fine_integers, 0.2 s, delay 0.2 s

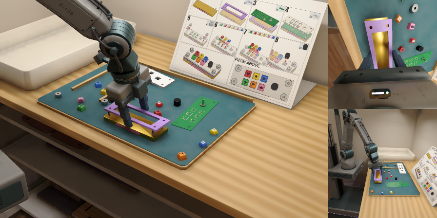R 439 -232 831, 22 4 -97, 96 17 23, 56. Camera -167 -991 1428, 58 63 -52, 73 -68 0
43859,-23233,83052,19185,22824,2618,5649

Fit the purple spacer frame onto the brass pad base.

43862,-23232,83042,19192,22824,2614,7449
